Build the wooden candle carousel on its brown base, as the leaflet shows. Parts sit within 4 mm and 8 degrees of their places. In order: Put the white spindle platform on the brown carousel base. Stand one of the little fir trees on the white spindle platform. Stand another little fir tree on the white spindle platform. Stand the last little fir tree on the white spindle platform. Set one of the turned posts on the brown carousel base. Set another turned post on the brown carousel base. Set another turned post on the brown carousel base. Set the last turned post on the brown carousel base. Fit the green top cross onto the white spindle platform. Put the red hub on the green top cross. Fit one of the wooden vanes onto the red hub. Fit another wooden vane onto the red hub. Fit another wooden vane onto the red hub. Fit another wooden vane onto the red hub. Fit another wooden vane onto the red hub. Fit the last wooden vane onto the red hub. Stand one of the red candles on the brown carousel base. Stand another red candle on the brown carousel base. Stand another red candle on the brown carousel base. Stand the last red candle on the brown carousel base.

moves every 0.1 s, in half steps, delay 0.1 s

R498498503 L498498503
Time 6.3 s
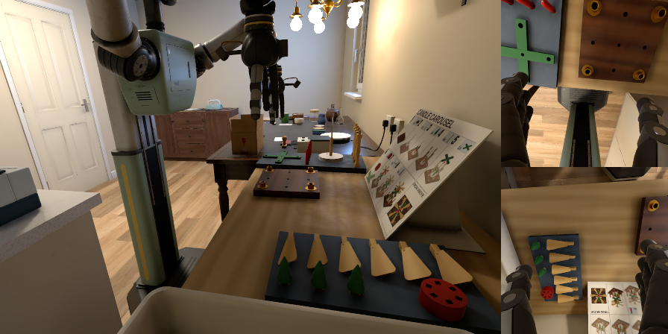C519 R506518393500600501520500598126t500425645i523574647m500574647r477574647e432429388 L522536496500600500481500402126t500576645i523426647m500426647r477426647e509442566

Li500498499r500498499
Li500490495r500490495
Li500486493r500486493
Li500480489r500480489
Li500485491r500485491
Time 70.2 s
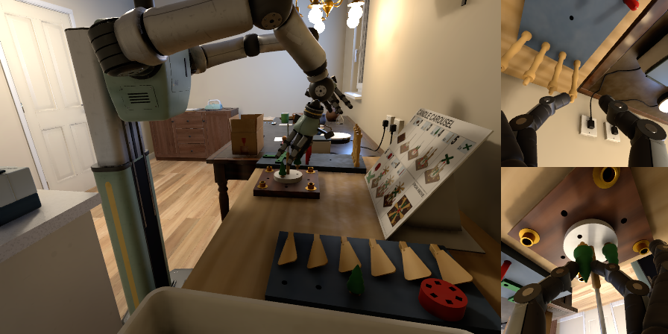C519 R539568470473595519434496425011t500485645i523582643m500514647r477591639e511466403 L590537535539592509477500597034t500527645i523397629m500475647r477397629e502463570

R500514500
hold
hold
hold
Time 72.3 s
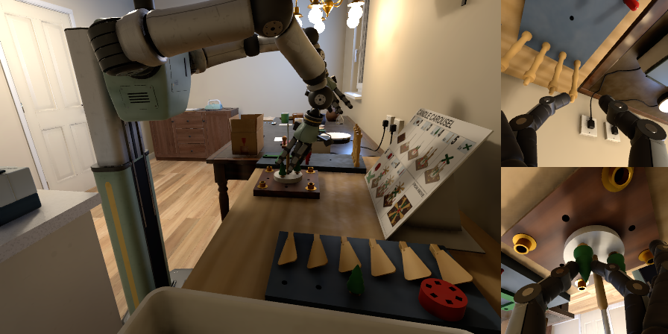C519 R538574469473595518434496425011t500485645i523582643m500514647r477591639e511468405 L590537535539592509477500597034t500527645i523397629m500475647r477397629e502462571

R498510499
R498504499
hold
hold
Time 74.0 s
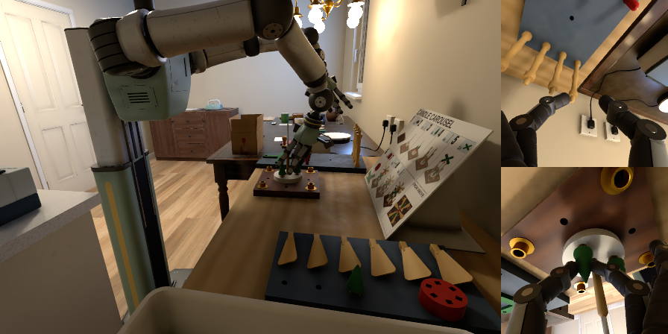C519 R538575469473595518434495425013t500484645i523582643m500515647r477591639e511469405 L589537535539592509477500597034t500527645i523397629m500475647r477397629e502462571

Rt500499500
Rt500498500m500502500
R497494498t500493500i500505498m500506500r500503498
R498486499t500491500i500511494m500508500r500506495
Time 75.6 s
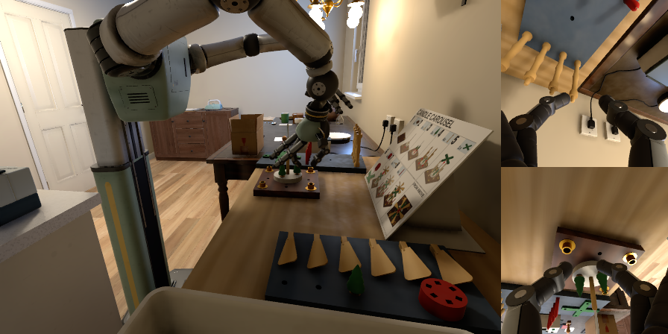C519 R539563429495595530400497494028t500476645i523602630m500522647r477602629e492466358 L589537535539592509477500597034t500527645i523397629m500475647r477397629e502463571

R496502418499558502500e449516438
R496502418497558501500i500501499e449516446
R495502420497558501500i500504496e447512449
R497500421497558501500i500504496
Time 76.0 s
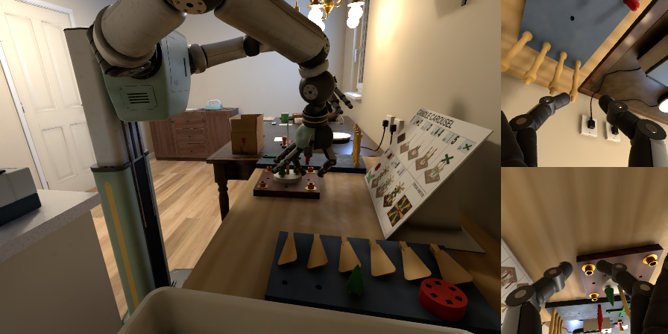C519 R539564411508596528408496538028t500476645i523600632m500522647r477602629e479469344 L590537535539592509477500597034t500527645i523397629m500475647r477397629e502463570

R497500421497558501500
R497500423497558501500i500504497
R497502421499560502500
R497502421499558502500i500503497
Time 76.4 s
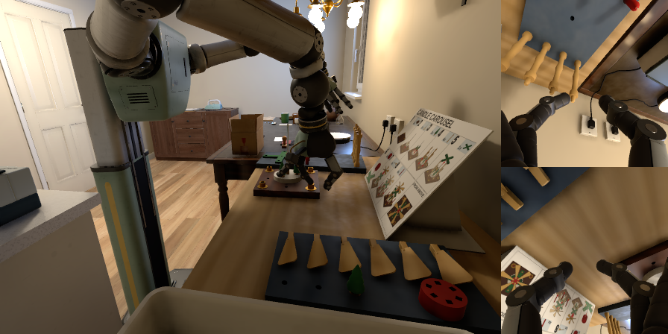C519 R540564393518596521433497574028t500476645i523602630m500522647r477602629e468472336 L589537535539592509477500597034t500527645i523397629m500475647r477397629e502463570

R498502419497558501500i500501499
R497500421497558501500e468506483
R498500419499560502500e476502490
R499500417499560502500e477502491
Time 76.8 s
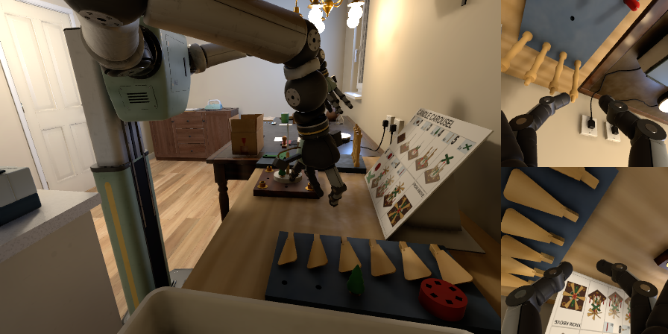C519 R540565375525596510472497596028t500476645i523603629m500522647r477602629e460474331 L589537535539592509477500597034t500527645i523397629m500475647r477397629e502463570

R498502415499558502500e480508490
R499502413499558502500e485502493
R498504407498558503500e493506496
R499504406498556503500e498508499
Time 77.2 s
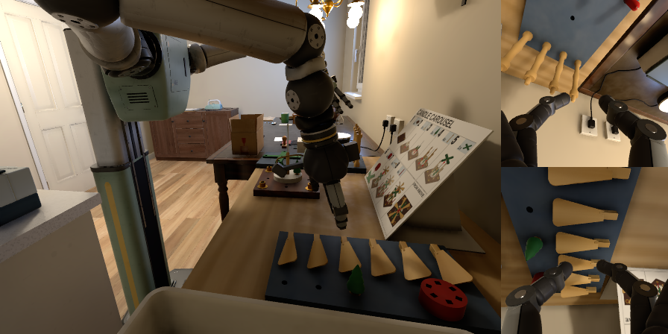C519 R540566355525597498517497599028t500476645i523603629m500522647r477602629e455475329 L589537535539592509477500597034t500527645i523397629m500475647r477397629e502463570

R499508413499550502500e500502500
R501510426500540500500e502502501
R500516453498524499500
R499522478
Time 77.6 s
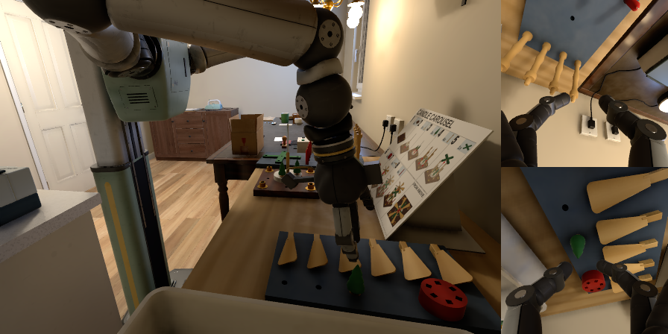C519 R540569338523597491545497589028t500476645i523603629m500522647r477602629e454476329 L590537535539592509477500597034t500527645i523397629m500475647r477397629e502463570

R499516495
hold
R498498503500500500500
hold
R498498503
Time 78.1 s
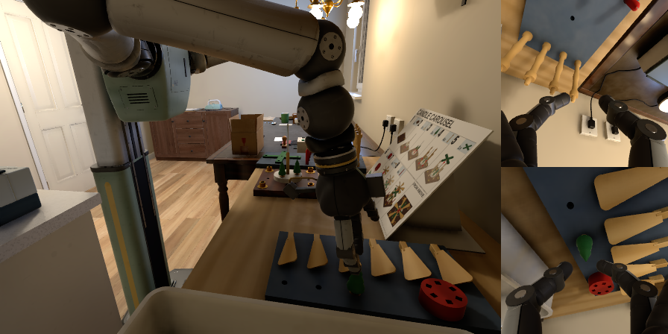C519 R541571337523597491546498589028t500476645i523603629m500522647r477602629e455477329 L589537535539592509477500597034t500527645i523397629m500475647r477397629e502463570

R501510503
R502522504499500502500
R502528504
R501528503
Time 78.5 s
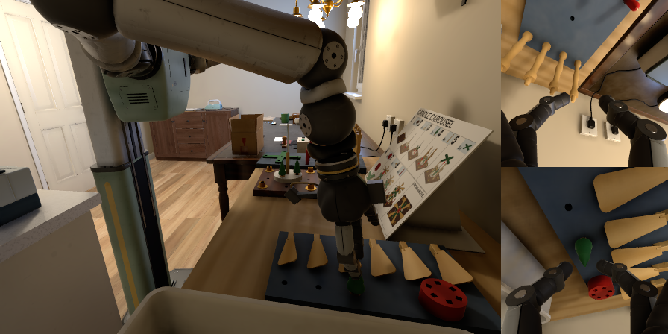C519 R541575338522597490546498589028t500476645i523603629m500522647r477602629e456477330 L589537535539592509477500597034t500527645i523397629m500475647r477397629e502463570

R502522501
R498516499
R499506502
hold
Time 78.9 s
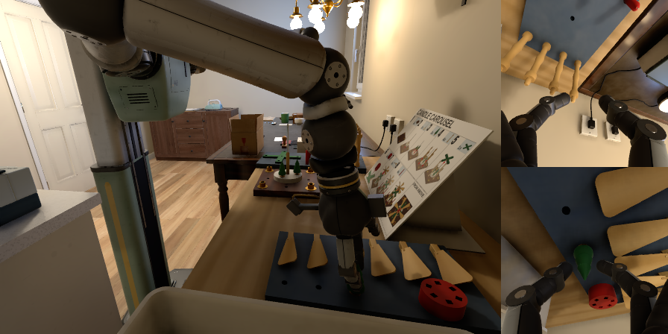C519 R542580338522597491546498589028t500476645i523603629m500522647r477602629e458479330 L590537535539592509477500597034t500527645i523397629m500475647r477397629e502463570

hold
R497498501
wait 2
R498496503
hold
R498496503
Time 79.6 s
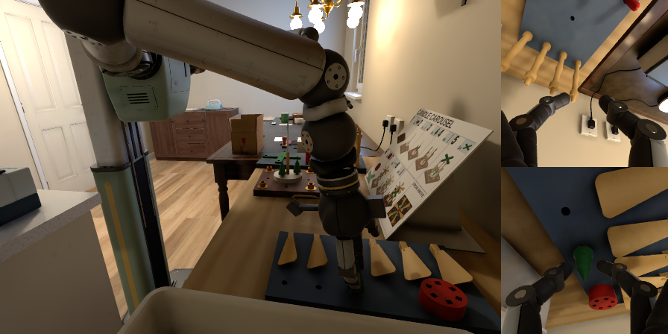C519 R542580338522597491546498589028t500476645i523603629m500522647r477602629e458479330 L589537535539592509477500597034t500527645i523397629m500475647r477397629e502463570

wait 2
Rt500503500m500497500
Rt500506500m500495500
Rm500495500
Rt500506500m500495500
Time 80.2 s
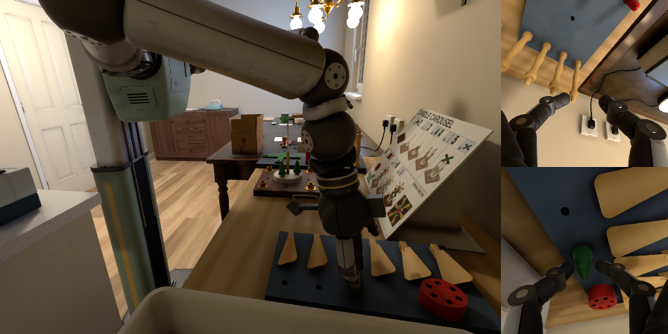C519 R542580338522597491546498589021t500480645i523603629m500519647r477602629e458479330 L589537535539592509477500597034t500527645i523397629m500475647r477397629e502463570

Rt500506500m500495500
Rt500506500m500495500
Rt500506500m500495500
Rt500503499i500499501m500495498r500499501
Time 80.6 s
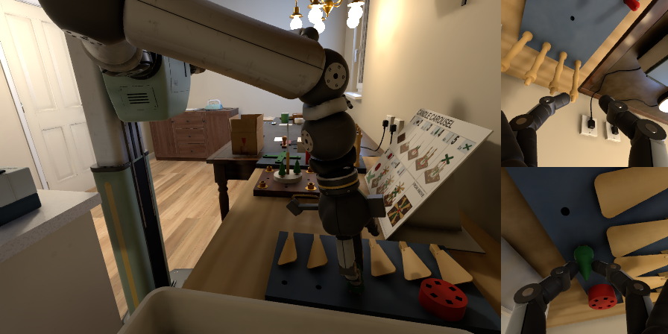C519 R542580338522597490546498589013t500485646i523603629m500516647r477602629e458479330 L589537535539592509477500597034t500527645i523397629m500475647r477397629e502463570

Rt500505497i500495505m500490496r500495504
Ri500494505r500494505
R499494502t500507497i500494505m500489496r500494505
R498486503i500493505r500494505
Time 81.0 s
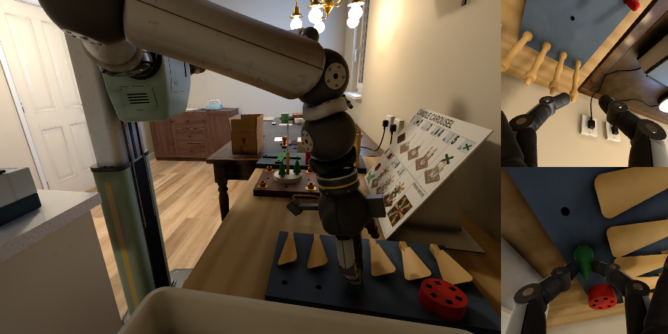C519 R542580338522597490546498589012t500485645i523596635m500515647r477597634e458479330 L590537535539592509477500597034t500527645i523397629m500475647r477397629e502463570

R498478503r500494505
R499472502i500498501r500493505
R498468508
R496460521r500499501
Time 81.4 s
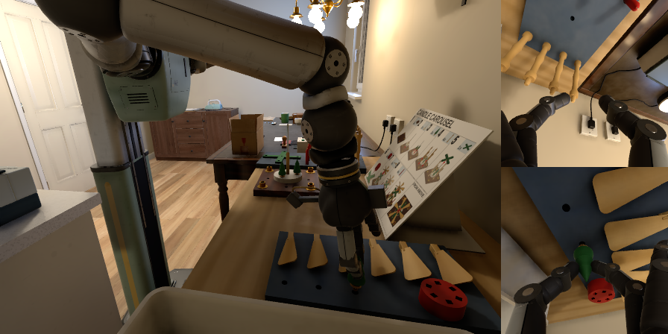C519 R542574339522597490546498589011t500485645i523587641m500514647r477590639e457478330 L589537535539592509477500597034t500527645i523397629m500475647r477397629e502463570

R494452541502500501500r500498501
R492444568502502501500
R489444587r500499500e523474512
R490444594499504502500r500498501
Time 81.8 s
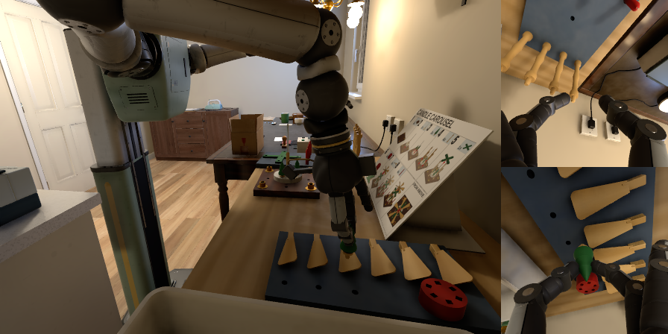C519 R540563352522597491547498588011t500485645i523587642m500514647r477588640e458474330 L589537535539592509477500597034t500527645i523397629m500475647r477397629e502463570

R490446594r500497502
R489448599502504501500
R489448599e543458529
R488448596500502500500e547440538
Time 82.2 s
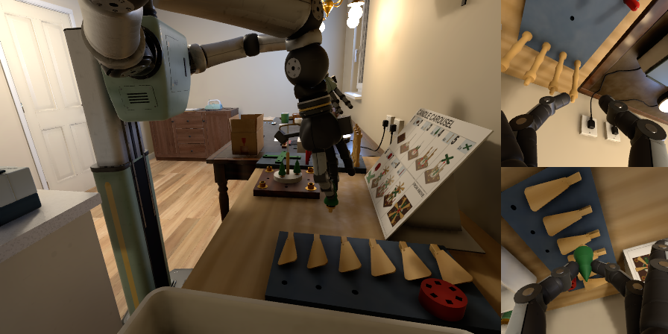C519 R538552372522597491549498587011t500485645i523586642m500514647r477585642e466467335 L590537535539592509477500597034t500527645i523397629m500475647r477397629e502463570

R488446596500504500500e548428548
R487448598501504503500e548426555
R489448599501504503500e547428561
R488448596502504501500e540432564
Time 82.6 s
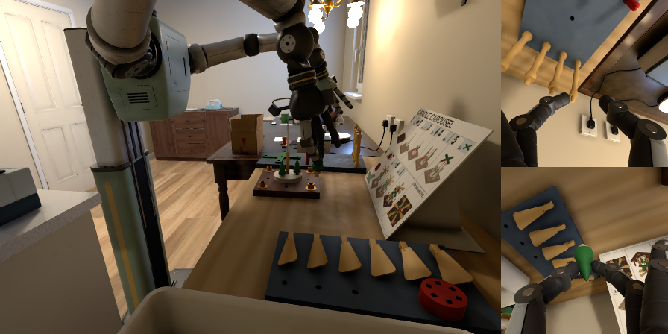C519 R536541394521597489552498586011t500485645i523586642m500514647r477585642e475451346 L589537535539592509477500597034t500527645i523397629m500475647r477397629e502463570

R490448594e534434567
R488446596502504501500e530430577
R488448596e529442579
R487448598500504500500e524446580
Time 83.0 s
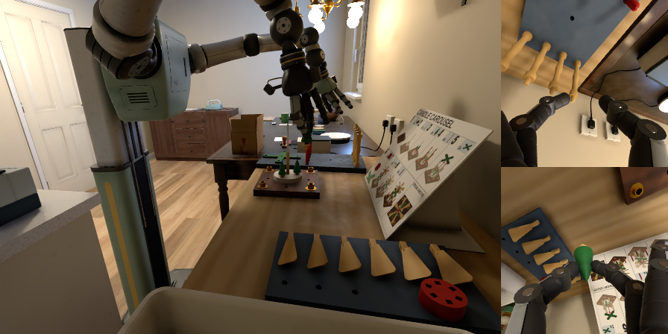C519 R534530414520597489554498584011t500485645i523586642m500514647r477585642e482437362 L589537535539592509477500597034t500527645i523397629m500475647r477397629e502463570

R487446598e516442585
R488446596502504501500e513450583
R490448594502504501500e512462580
R488450593502504501500e499456586
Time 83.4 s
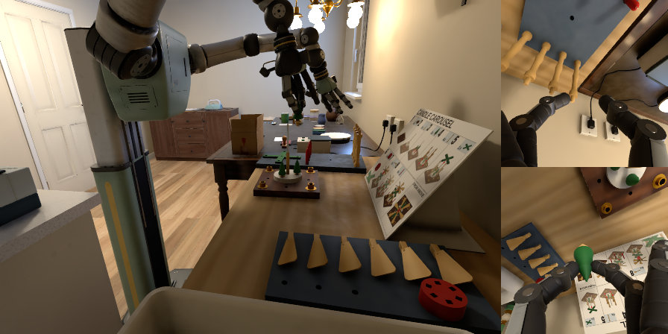C519 R531519436520597489557498582011t500485645i523586642m500514647r477585642e484425380 L589537535539592509477500597034t500527645i523397629m500475647r477397629e502463570

R488448593e493456589
R488448596501504498500e496468587
R487458598e505482585
R488470600500504500500e506490590
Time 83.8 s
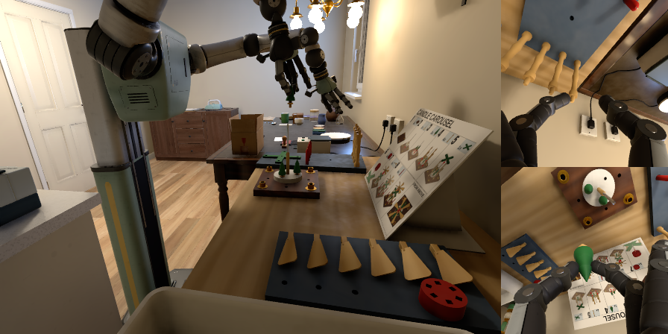C519 R529509457520597488559498581011t500485645i523586642m500514647r477585642e483417399 L589537535539592509477500597034t500527645i523397629m500475647r477397629e502463570

R489494599e506496595
R491530588502504501500e514512585
R491562572
R495586544501504498500
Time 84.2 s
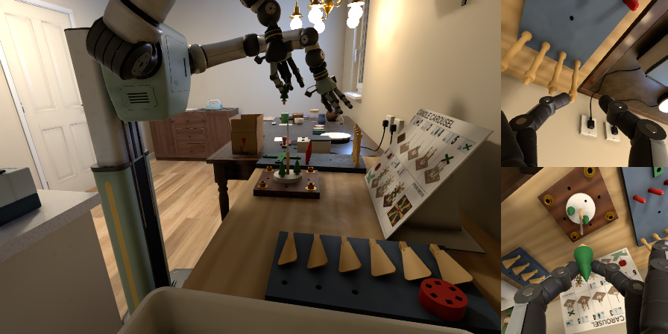C519 R527515477518598488561498579011t500485645i523586642m500514647r477585642e486419418 L589537535539592509477500597034t500527645i523397629m500475647r477397629e502463570

R496600521501504498500
R499606506e543554526
R497608501500502500500e540556522
R497608498500504500500e539560521
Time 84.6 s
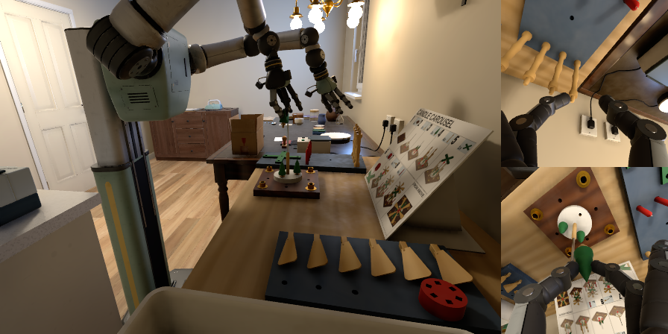C519 R527535480519597487563498578011t500485645i523586642m500514647r477585642e493428423 L590537535539592509477500597034t500527645i523397629m500475647r477397629e502463570

R498604499e537564520
R499604497501502498500e535568519
R498596496501502498500e536576510
R498576496e531572503
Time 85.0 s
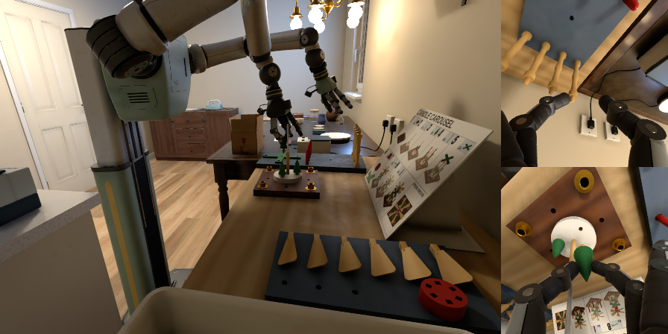C519 R527560480518598487565498576011t500485645i523586642m500514647r477585642e503446428 L590537535539592509477500597034t500527645i523397629m500475647r477397629e502463570

R498558496500502500500
R498542496
R498526499
R498510499
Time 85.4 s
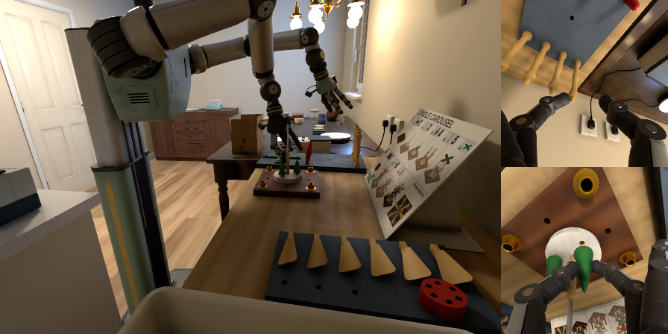C519 R527570480518598487565498576011t500485645i523586642m500514647r477585642e506455430 L590537535539592509477500597034t500527645i523397629m500475647r477397629e502463570

hold
hold
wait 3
R498498496
hold
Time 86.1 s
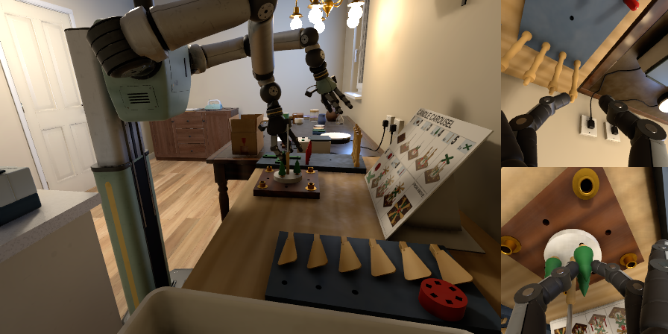C519 R527571480518598487565498576011t500485645i523586642m500514647r477585642e506455430 L590537535539592509477500597034t500527645i523397629m500475647r477397629e502463570

R499498497
hold
hold
R499502495504500498500
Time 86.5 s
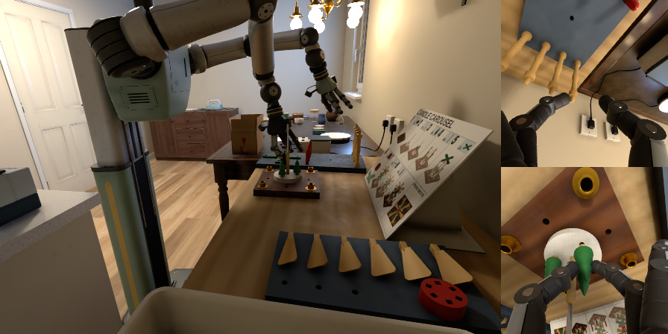C519 R527571480518598487565498576011t500485645i523586642m500514647r477585642e506455429 L590537535539592509477500597034t500527645i523397629m500475647r477397629e502463570

R499506490507500497500
R499508490
R499506495
R498506499
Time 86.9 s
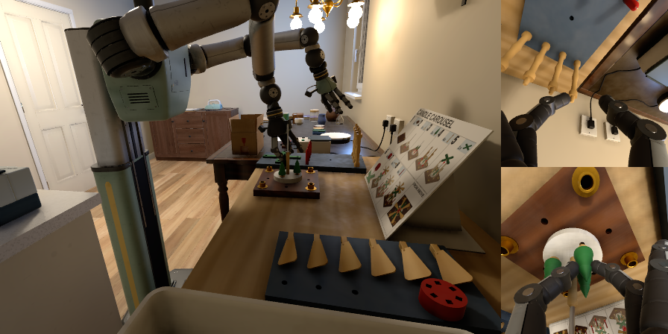C519 R527572479519598490565495576011t500485645i523586642m500514647r477585642e507456427 L590537535539592509477500597034t500527645i523397629m500475647r477397629e502463570

R498506499
R497506498
R498506496
hold
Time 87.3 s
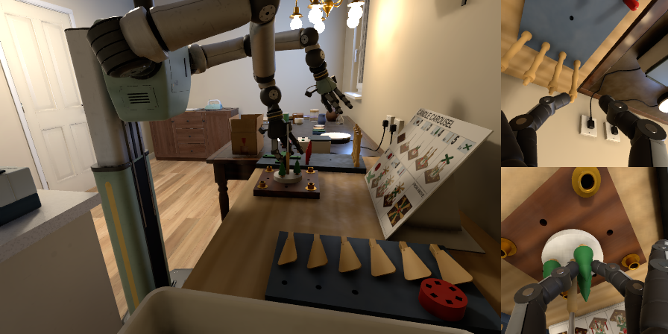C519 R527574479519598490565495576011t500485645i523586642m500514647r477585642e507457427 L590537535539592509477500597034t500527645i523397629m500475647r477397629e502463570

R498498499501500498500
hold
hold
R497504498
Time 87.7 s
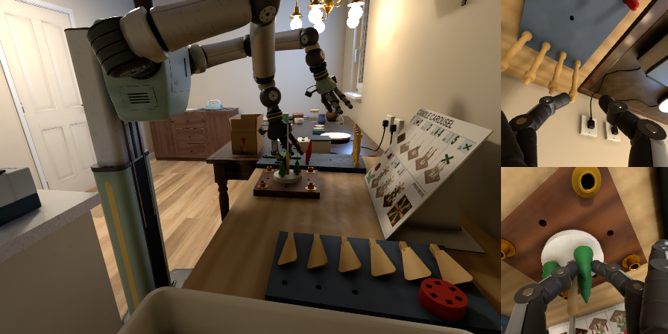C519 R527574479520598490565494576011t500485645i523586642m500514647r477585642e507457427 L590537535539592509477500597034t500527645i523397629m500475647r477397629e502463570

R497508498
R497506498
hold
hold
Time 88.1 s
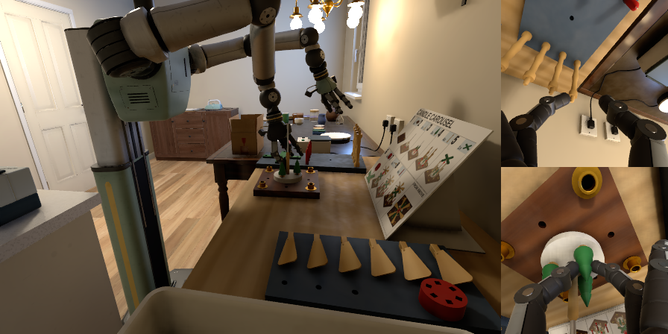C519 R527575479520598490565494576011t500485645i523586642m500514647r477585642e508458427 L590537535539592509477500597034t500527645i523397629m500475647r477397629e502463570

R499502497t500503499i500502498m500495498 L504492482500510500500
Rt500499500i500501500m500499500 L512488465500522500500
Rm500501500 L517490452500538500500
Rt500499500 L522498448500552500500
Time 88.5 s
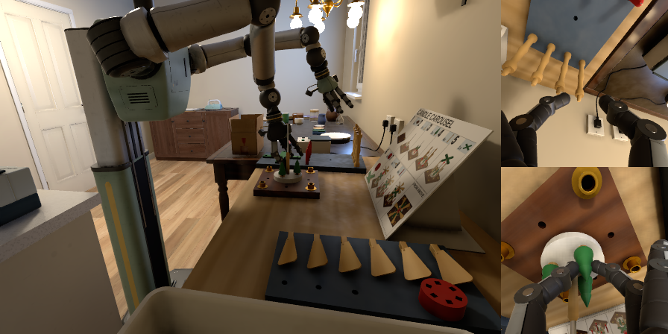C519 R527575479520598490565494576013t500484645i523586642m500515647r477585642e508458427 L591536530540592504488500599034t500527645i523397629m500475647r477397629e504462568

Rt500499500m500501500 L522504448498558499500
Rt500498500m500501500r500501499 L520504449498558499500
R496494500t500496500m500503500 L518504450498558499500
R496484500t500496500i500499500 L520506449498560499500
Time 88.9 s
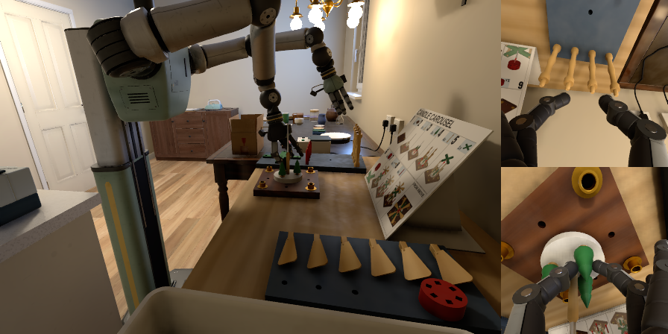C519 R527576479520598490565494576016t500483645i523587641m500517647r477585642e508458427 L596537520538592489525501597034t500527645i523397629m500475647r477397629e505463566

R494462499t500497500i500504497m500501500r500505497e492472498 L520508449500560500500
R493442500t500499500i500510493r500510493 L521508450499558502500
R495436501502502501500i500513491r500513491 L521510447499558502500
R496436500501504503500i500511492r500511492 L521514447500556500500
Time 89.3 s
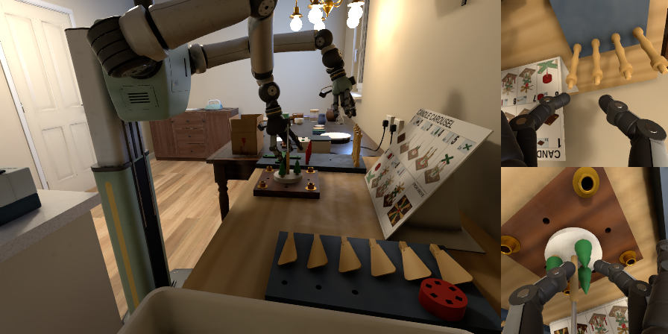C519 R527568479520598490565494576021t500480645i523590639m500519647r477589639e506452426 L601539509528592472565503576034t500527645i523397629m500475647r477397629e510465554

R497420498502510504500i500507494r500508494 L519518453498546499500
R498404496502516504500r500504496e479446478 L514516462498532499500
R499394490504518505500i500503497e476444474 L505518477501516498500
R500394484504520505500i500504496r500501499e477450465 L497520489501506498500
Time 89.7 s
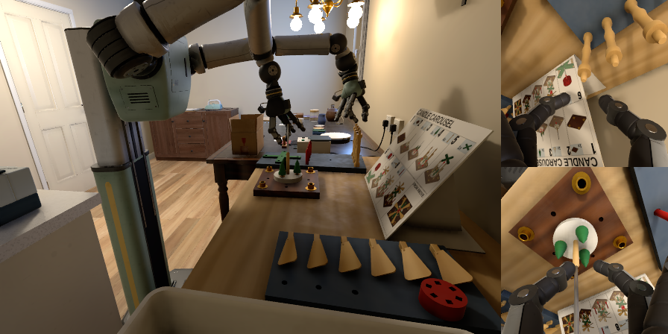C519 R527548479517598491572495569021t500480645i523599632m500519647r477601631e501439420 L606543498516592464588504548034t500527645i523397629m500475647r477397629e515471529

R506404466503520507500r500504496e478458452
R512412449505522508500r500504496e480464441 L495506501
R517432426506522506500r500504496e482476426
R520454409506522506500e484488418
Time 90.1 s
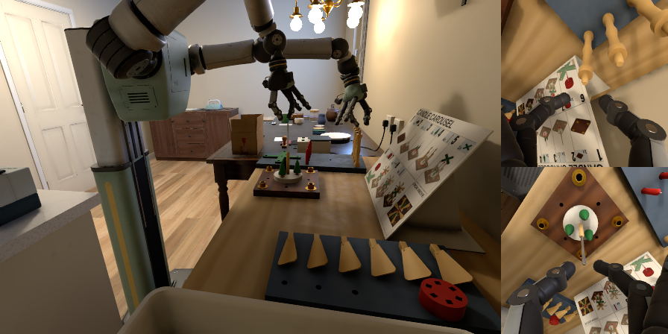C519 R528530472512599491581496559021t500480645i523600632m500519647r477600632e497432411 L606546498516592463588503547034t500527645i523397629m500475647r477397629e515473528

R523480401506522506500e490502417
R524496400506524506500e493512416
R522510399506524506500e492522418
R522518399505524503500e489526421
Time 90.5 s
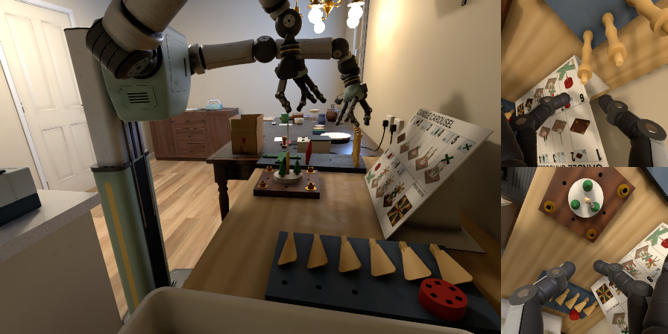C519 R534525449505600495591497541021t500480645i523600632m500519647r477599632e493433386 L606546498516592464588503547034t500527645i523397629m500475647r477397629e515473528

R524522400505524503500e488528427
R524520400507524504500e485528432
R524520400508524502500e482528433
R521520403506522501500e483528440
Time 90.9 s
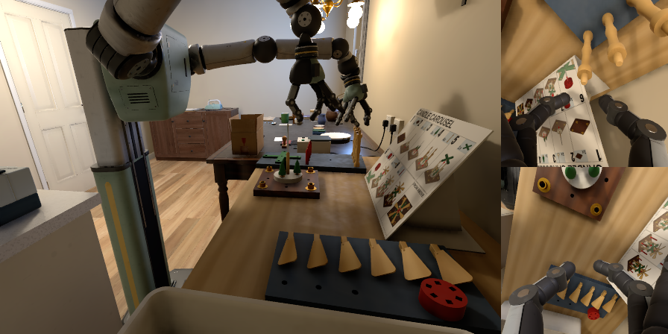C519 R540529426502600500597498524021t500480645i523600632m500519647r477599632e489438370 L606546498516592464588503547034t500527645i523397629m500475647r477397629e515473528

R521520403506522501500e483530447
R524522400506524501500e481530451
R524520400506524501500e481528458
R523520401506522501500e484526465
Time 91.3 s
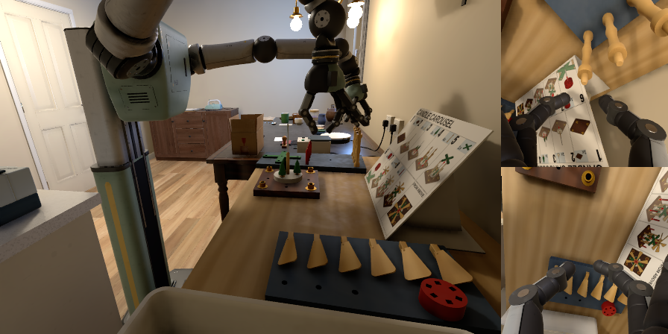C519 R545534407501600504600499508021t500480645i523600632m500519647r477599632e485443360 L606546498516592464588503547034t500527645i523397629m500475647r477397629e515473528

R521520403506520501500
R523522401507520500500
R523524401505520499500
R522524406504520500500
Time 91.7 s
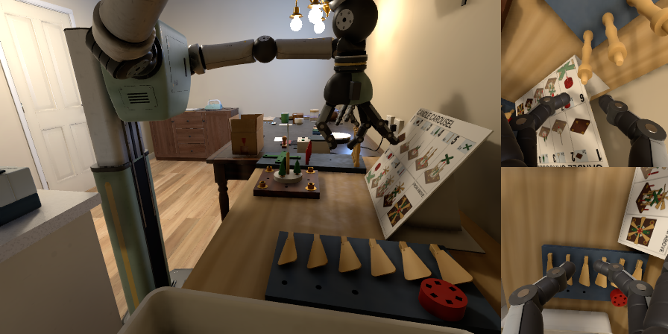C519 R551539383501599511600500490021t500480645i523600632m500519647r477599632e480451350 L606546498516592464588503547034t500527645i523397629m500475647r477397629e515473528

R516520423503516499500e505516496
R512518446501510498500e507518497
R507516465501506498500e509526496
R504516479e512526500
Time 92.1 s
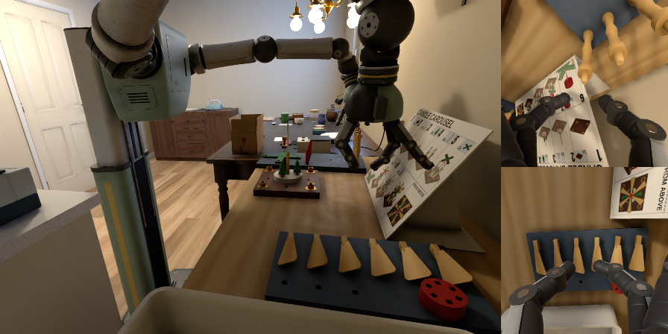C519 R555544367502599513598501480021t500480645i523600632m500519647r477599632e480456348 L606546498516592464588503547034t500527645i523397629m500475647r477397629e515473528

R502508489e510514503
R498502499e508502507
L492498502
hold
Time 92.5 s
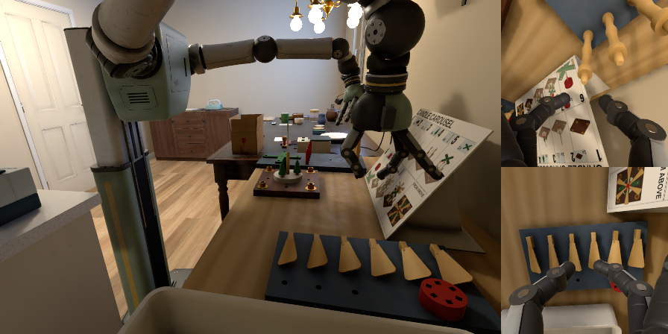C519 R556547365502599514598501479021t500480645i523600632m500519647r477599632e480457348 L606546498516592464588503547034t500527645i523397629m500475647r477397629e515473528

hold
hold
hold
R498498503 L492500502
R496496507 L489498503
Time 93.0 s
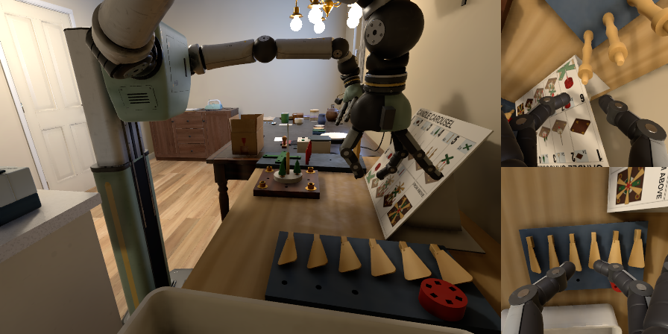C519 R556546365502599513598501479021t500480645i523600632m500519647r477599632e480457348 L606546498516592464588503547034t500527645i523397629m500475647r477397629e515473529

R496496507
hold
hold
hold
L492518505498498499500
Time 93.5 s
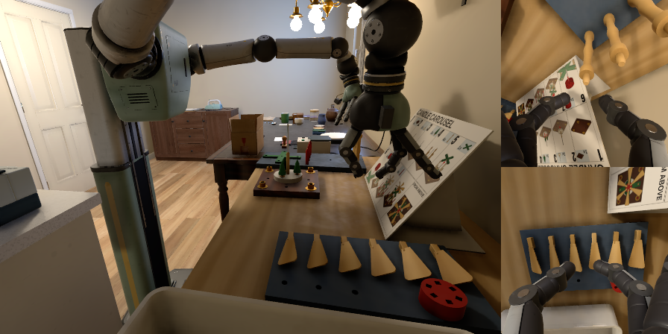C519 R556546365502599513598500479021t500480645i523600632m500519647r477599632e480457348 L606546498516592464588503547034t500527645i523397629m500475647r477397629e515472530

L490536508
L490544508
L492540505498500499500
L492532502
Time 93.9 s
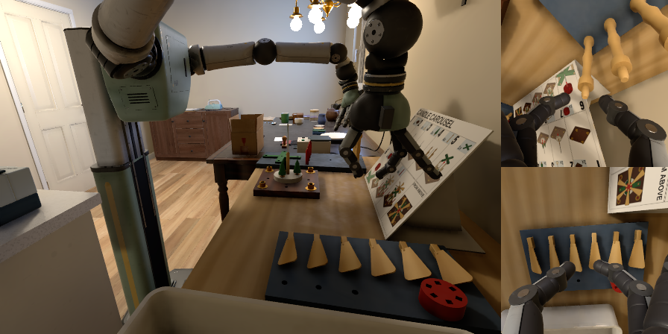C519 R556546366502599513598501479021t500480645i523600632m500519647r477599632e480457348 L605553498516591463588503548034t500527645i523397629m500475647r477397629e515477533

L493522503
L492510502
hold
L493498503
